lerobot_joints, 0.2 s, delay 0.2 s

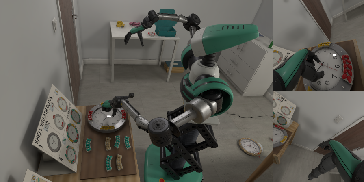R joints 3 115 22 116 101 -66 37, 442 -309 410, 0 0 -100, 100 0 0, 96, tips 15 -12 123, 21 106 124, 4 106 125, -13 107 122, -28 104 102. L joints 76 41 -92 95 63 -41 21, 531 57 78, 2 -2 -100, -75 66 -2, 19, tips 15 -23 124, 15 -71 125, 6 -43 74, -10 -40 66, -21 -39 59. Torso joints 315. Base. Camera 369 909 955, 1 -79 -62, -99 -9 10
{"right_j1.pos": 3.4, "right_j2.pos": 114.7, "right_j3.pos": 22.2, "right_j4.pos": 116.5, "right_j5.pos": 101.2, "right_j6.pos": -66.5, "right_j7.pos": 36.6, "right_grip.pos": 100, "right_thumb_x.pos": 14.9, "right_thumb_y.pos": -12.0, "right_thumb_z.pos": 123.1, "right_index_x.pos": 21.1, "right_index_y.pos": 105.6, "right_index_z.pos": 124.2, "right_middle_x.pos": 3.9, "right_middle_y.pos": 106.3, "right_middle_z.pos": 125.3, "right_ring_x.pos": -12.6, "right_ring_y.pos": 106.7, "right_ring_z.pos": 121.6, "right_little_x.pos": -28.2, "right_little_y.pos": 104.4, "right_little_z.pos": 102.2, "left_j1.pos": 76.2, "left_j2.pos": 40.8, "left_j3.pos": -91.9, "left_j4.pos": 95.0, "left_j5.pos": 62.5, "left_j6.pos": -41.4, "left_j7.pos": 21.4, "left_grip.pos": 20, "left_thumb_x.pos": 15.1, "left_thumb_y.pos": -22.6, "left_thumb_z.pos": 124.1, "left_index_x.pos": 15.1, "left_index_y.pos": -71.2, "left_index_z.pos": 125.1, "left_middle_x.pos": 6.3, "left_middle_y.pos": -42.9, "left_middle_z.pos": 73.8, "left_ring_x.pos": -9.6, "left_ring_y.pos": -40.0, "left_ring_z.pos": 65.7, "left_little_x.pos": -20.9, "left_little_y.pos": -39.2, "left_little_z.pos": 59.1, "t1.pos": 314.9, "forward.pos": 0.0, "left.pos": 0.0, "turn_left.pos": 0.0}

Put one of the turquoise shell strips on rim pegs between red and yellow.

{"right_j1.pos": 3.5, "right_j2.pos": 114.7, "right_j3.pos": 22.2, "right_j4.pos": 116.5, "right_j5.pos": 101.0, "right_j6.pos": -66.5, "right_j7.pos": 36.6, "right_grip.pos": 100, "right_thumb_x.pos": 14.9, "right_thumb_y.pos": -12.0, "right_thumb_z.pos": 123.1, "right_index_x.pos": 21.1, "right_index_y.pos": 105.6, "right_index_z.pos": 124.3, "right_middle_x.pos": 3.9, "right_middle_y.pos": 106.3, "right_middle_z.pos": 125.3, "right_ring_x.pos": -12.6, "right_ring_y.pos": 106.7, "right_ring_z.pos": 121.6, "right_little_x.pos": -28.2, "right_little_y.pos": 104.3, "right_little_z.pos": 102.2, "left_j1.pos": 69.9, "left_j2.pos": 57.7, "left_j3.pos": -88.8, "left_j4.pos": 114.0, "left_j5.pos": 39.2, "left_j6.pos": -52.4, "left_j7.pos": 55.7, "left_grip.pos": 20, "left_thumb_x.pos": 15.2, "left_thumb_y.pos": -22.6, "left_thumb_z.pos": 124.1, "left_index_x.pos": 14.7, "left_index_y.pos": -70.7, "left_index_z.pos": 124.9, "left_middle_x.pos": 6.2, "left_middle_y.pos": -43.2, "left_middle_z.pos": 74.1, "left_ring_x.pos": -9.7, "left_ring_y.pos": -40.4, "left_ring_z.pos": 65.5, "left_little_x.pos": -21.4, "left_little_y.pos": -39.5, "left_little_z.pos": 59.8, "t1.pos": 314.9, "forward.pos": -0.1, "left.pos": 0.0, "turn_left.pos": 0.0}
